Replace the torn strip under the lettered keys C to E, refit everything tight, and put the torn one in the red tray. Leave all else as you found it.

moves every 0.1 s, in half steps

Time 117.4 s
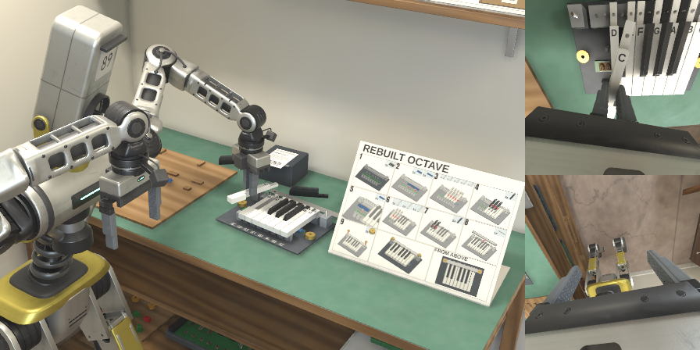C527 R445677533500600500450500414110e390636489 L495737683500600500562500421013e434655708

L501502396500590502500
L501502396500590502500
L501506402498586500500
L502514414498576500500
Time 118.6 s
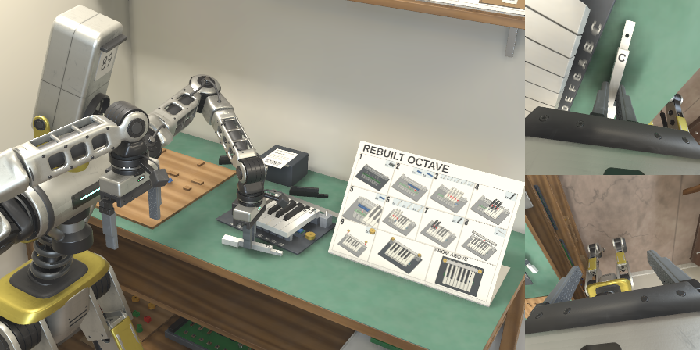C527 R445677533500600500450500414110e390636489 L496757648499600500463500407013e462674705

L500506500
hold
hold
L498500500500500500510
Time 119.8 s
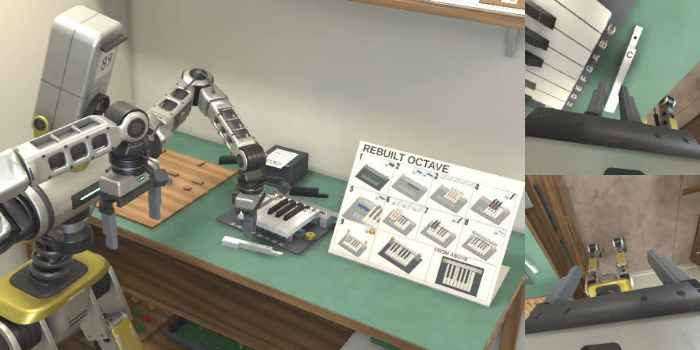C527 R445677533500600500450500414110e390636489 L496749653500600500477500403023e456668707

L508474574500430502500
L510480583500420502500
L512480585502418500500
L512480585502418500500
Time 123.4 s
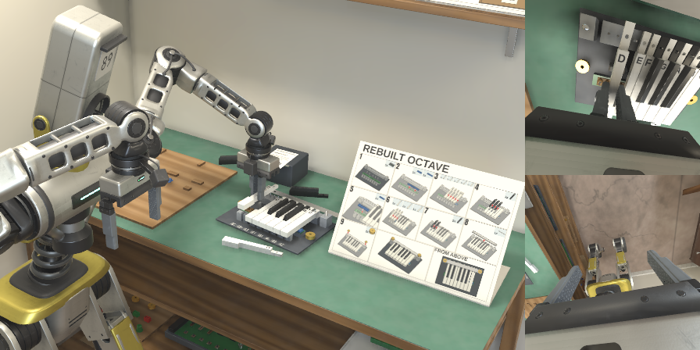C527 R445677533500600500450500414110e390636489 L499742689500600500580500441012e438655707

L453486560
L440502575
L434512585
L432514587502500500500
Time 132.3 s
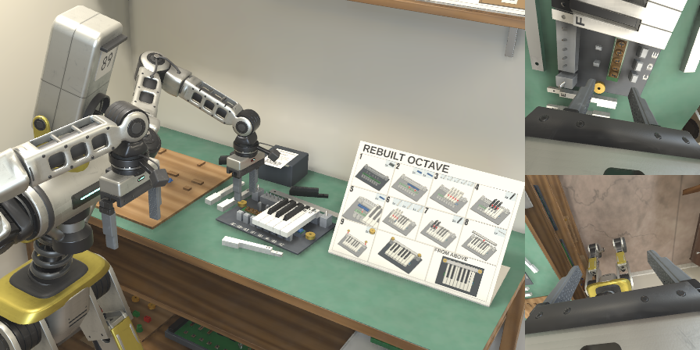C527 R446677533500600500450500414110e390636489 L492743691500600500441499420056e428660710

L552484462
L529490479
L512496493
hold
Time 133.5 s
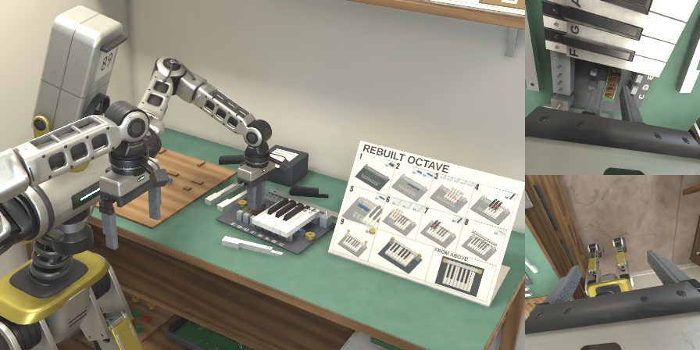C527 R445677533500600500450500414110e390636489 L499749685499600499441499420026e438664710

L500532500
L500522500
L500512500
hold
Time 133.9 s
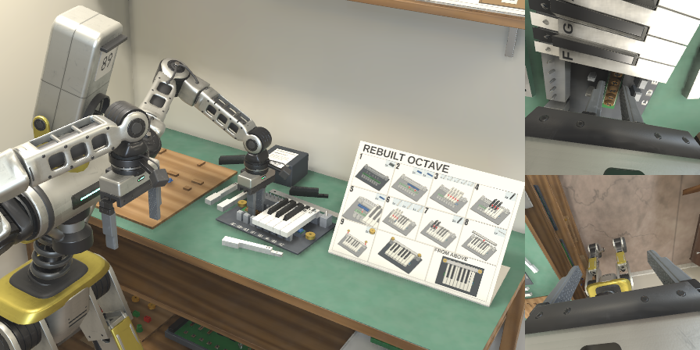C527 R445677533500600500450500414110e390636489 L499754685500600500441499420026e441665710

hold
hold
L500500500500500500485
hold
hold
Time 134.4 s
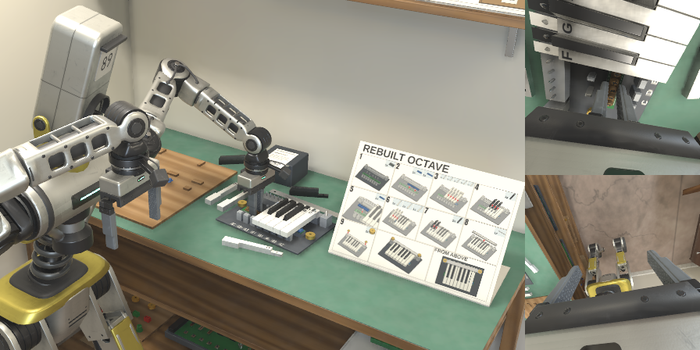C527 R445677533500600500450500414110e390636489 L499754685500600500441499420014e441665710

hold
hold
L500500500500500500497
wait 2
L500488500
L500474500
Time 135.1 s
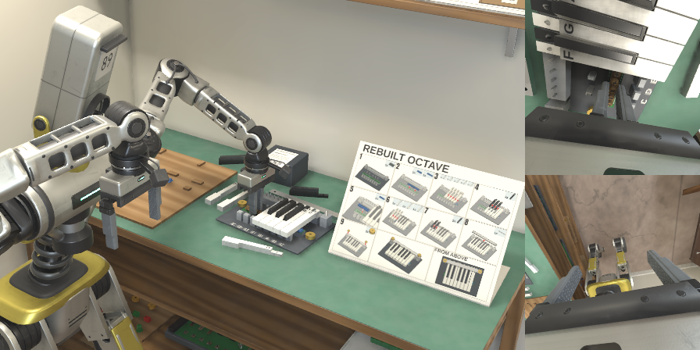C527 R446677533500600500450500414110e390636489 L499753685500600499441499420013e440665710

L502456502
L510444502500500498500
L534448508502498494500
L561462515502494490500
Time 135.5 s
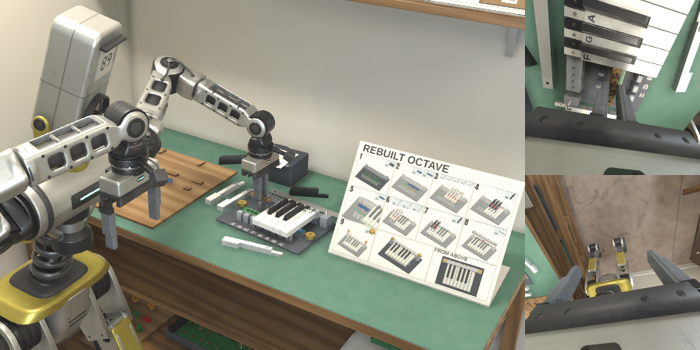C527 R445677533500600500450500414110e390636489 L504741687503600501442502419013e438663710

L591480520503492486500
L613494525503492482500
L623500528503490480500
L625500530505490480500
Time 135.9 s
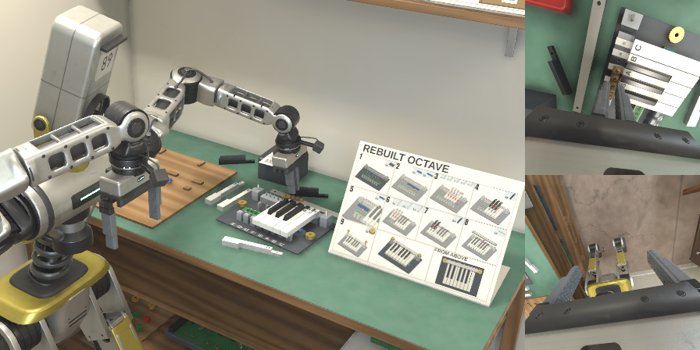C527 R445677533500600500450500414110e390636489 L529739692515599503448511415010e450670709

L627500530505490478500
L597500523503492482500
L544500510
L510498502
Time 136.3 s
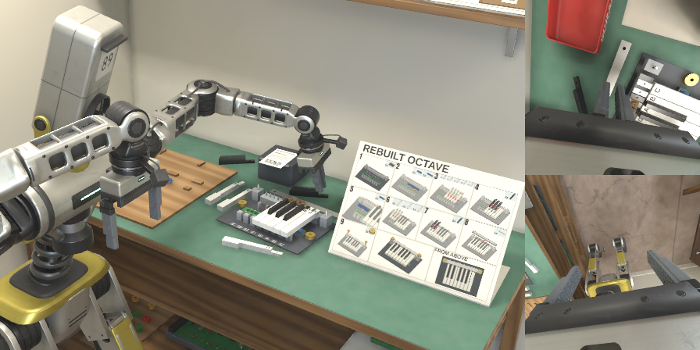C527 R446677533500600500450500414110e390636489 L545739696524597505453516413010e461677706

hold
hold
L496500500498490502540
L490500500494478504540
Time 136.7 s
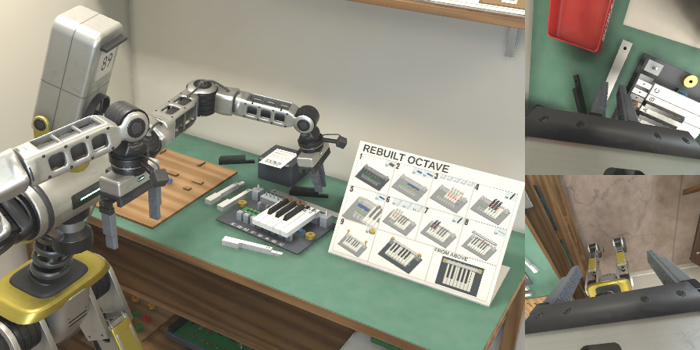C527 R445677533500600500450500414110e390636489 L544739696523597505458515410031e461677706

L484500497490460504540
L476498495486444505531
L472498495484432507500
L470498495484426509500
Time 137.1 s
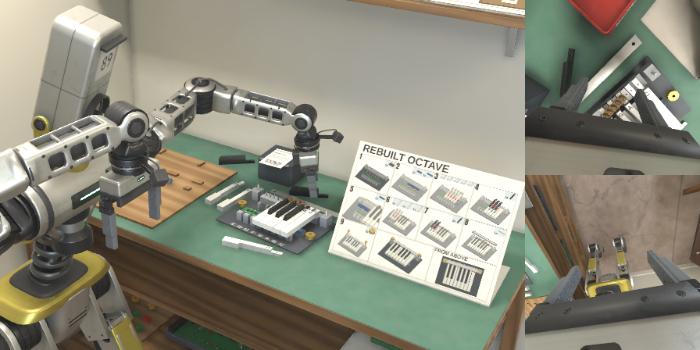C527 R445677533500600500450500414110e390636489 L540739695518598504494505400078e460676707

L470498495485426511500
L470496495487426511500
L470496495490424510500
L470498495492424510500
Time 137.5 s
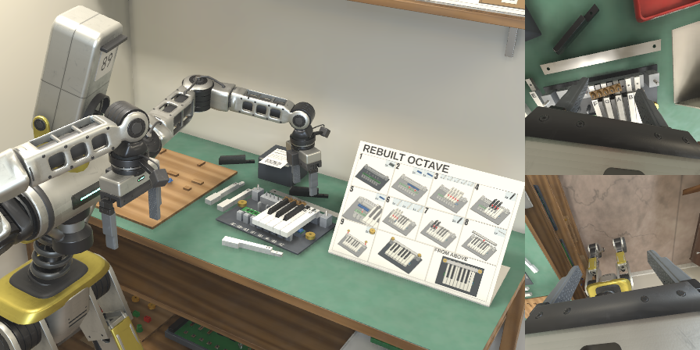C527 R445677533500600500450500414110e390636489 L533738694508600502549497413078e458674707

L472498497493430512500
L474498497496436510500
L482498497498452508500
L488500497498470506500
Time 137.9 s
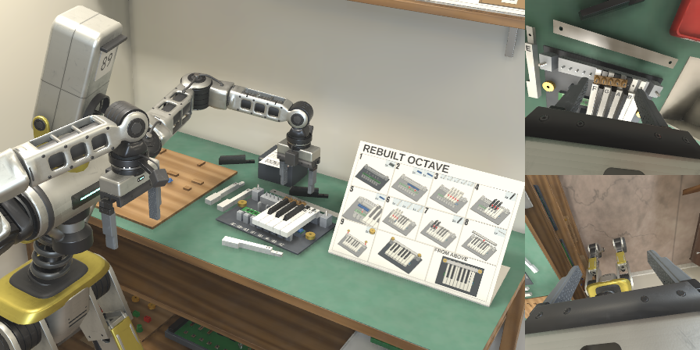C527 R445677533500600500450500414110e390636489 L528737693501600501583500444078e457673707

L494500498498486502500
hold
L500500500500500500500
hold
L500502500
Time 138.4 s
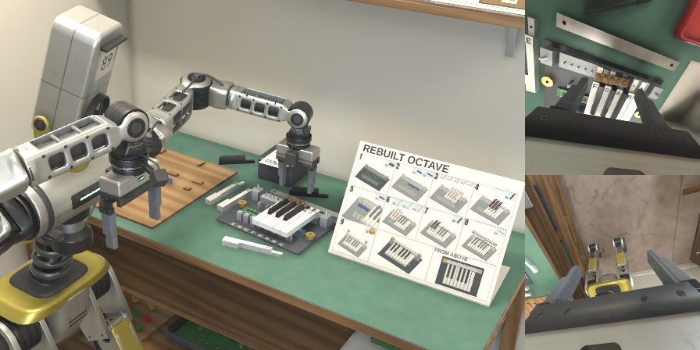C527 R445677533500600500450500414110e390636489 L527738693500600500586500450078e457673707

L500512500
L500522500
L500534500
L500542500
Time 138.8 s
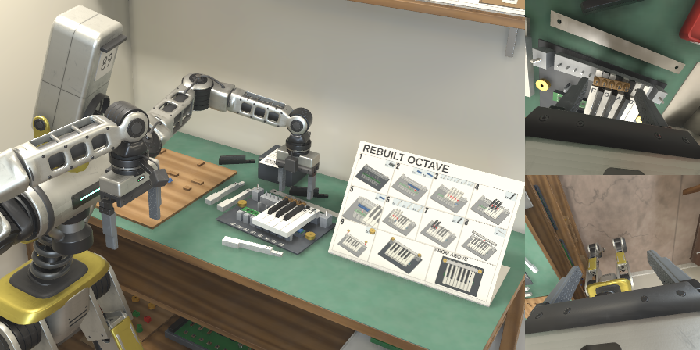C527 R445677533500600500450500414110e390636489 L527743693500600500586500450078e458673707

L500538500
L500526500
L500516500
L500510500
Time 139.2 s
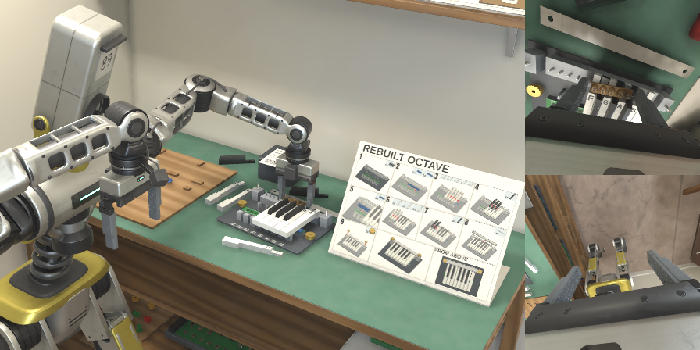C527 R445677533500600500450500414110e390636489 L527748693500600500586500450078e459674707

hold
hold
L500506500500500500497
hold
L500506500500500500497
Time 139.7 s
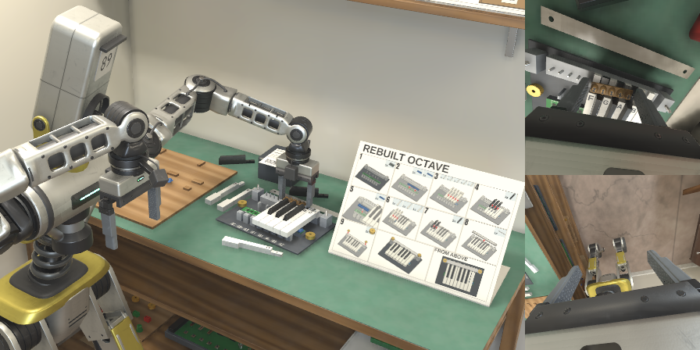C527 R445677533500600500450500414110e390636489 L527748693500600500587501450076e459674707

hold
L498506502500500500497
hold
L498506502500500500497
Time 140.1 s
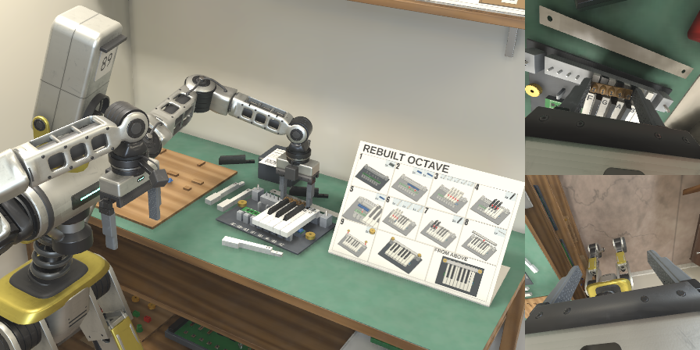C527 R445677533500600500450500414110e390636489 L527748693500600500587500450070e459674707

L498506502500500500497
L498506502500500500497
hold
L500506500500500500497
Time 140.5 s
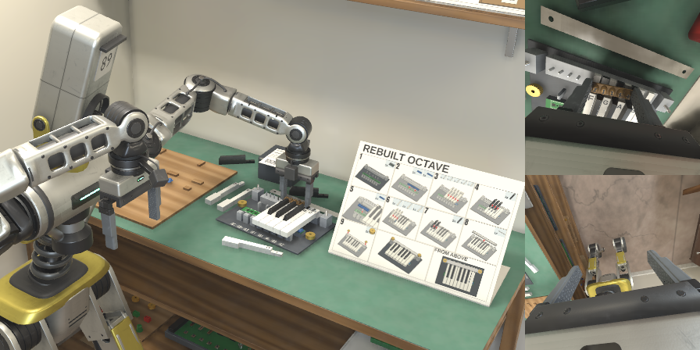C527 R445677533500600500450500414110e390636489 L527748693500600500587500450066e459674707

hold
L500506500500502500497
L500506500500502500497
L500506500500500502497
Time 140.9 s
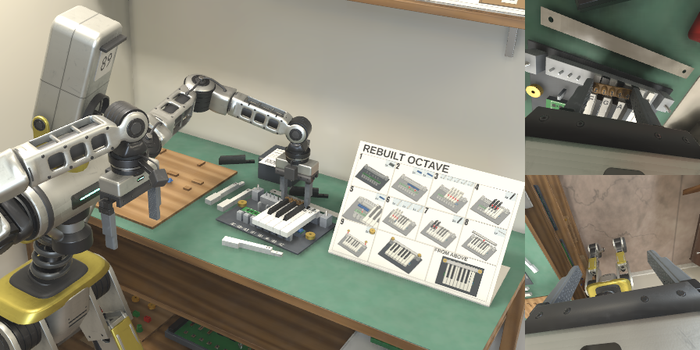C527 R445677533500600500450500414110e390636489 L527748693500600500586500450062e459674707

L500506500500500502497
L500506500500500500497
L500506500500500500497
L500506500500500502497
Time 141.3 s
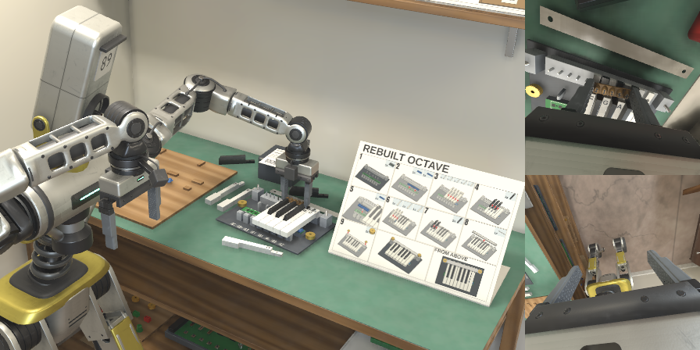C527 R445677533500600500450500414110e390636489 L527748693501600500587499450060e459674707

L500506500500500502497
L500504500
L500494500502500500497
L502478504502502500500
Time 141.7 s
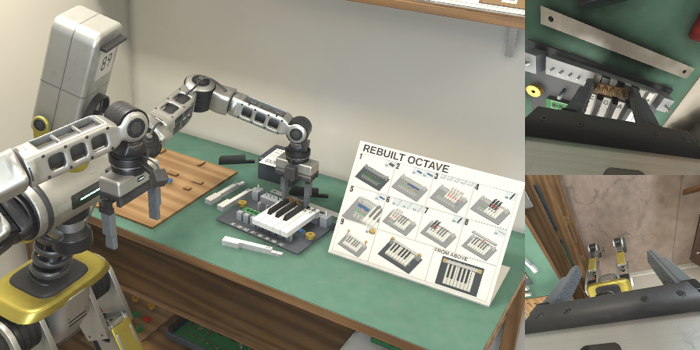C527 R445677533500600500450500414110e390636489 L527748693500600500587500450059e459674707

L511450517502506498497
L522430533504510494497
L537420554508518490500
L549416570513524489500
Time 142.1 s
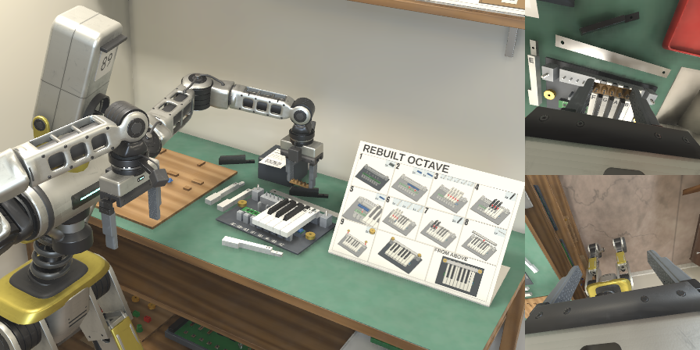C527 R445677533500600500450500414110e390636489 L531736698503600502583499445060e458673707

L554416581515526489497
L556416581515526487500
L553422575515524489497
L547430568514520491500
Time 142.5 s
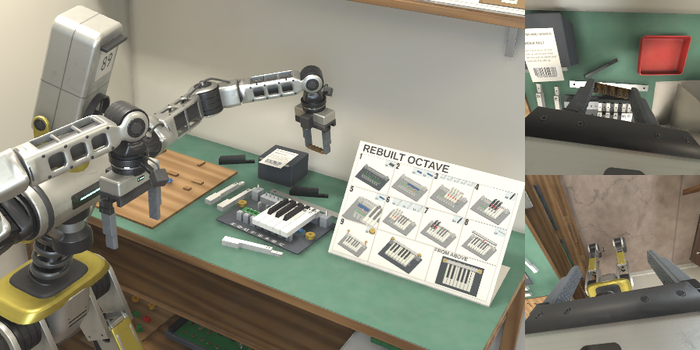C527 R445677533500600500450500414110e390636489 L544716717515598512569498428058e466679704

L537446556510516492500
L526462539508512494497e550520464
L515478521508506496497e527500479
L508490508504502498497e510498492
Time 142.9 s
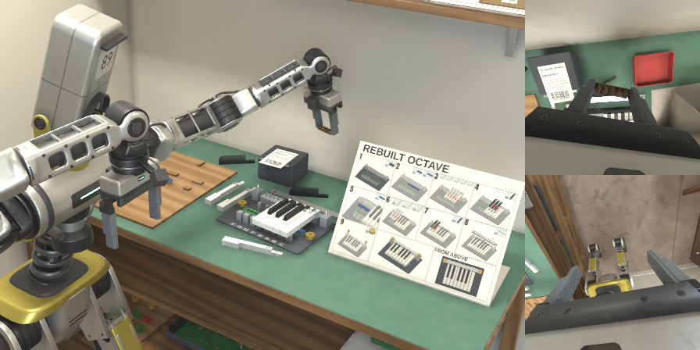C527 R446677533500600500450500414110e390635489 L549707726520597515562499422056e477684696

L504498502502500500497
L502500500502500500497
L500500500502500500497
L500498500500500500497
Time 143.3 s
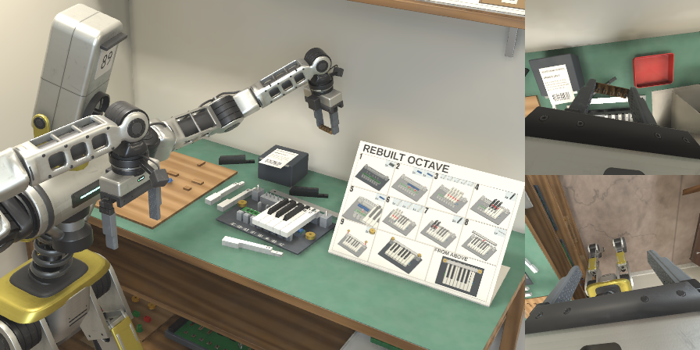C527 R445677533500600500450500414110e390635489 L550707727520597516562500422054e477684696

L500500500500500500497
L500500500500500500497
L500500500500500500497
L500500500500500500497 B505500500
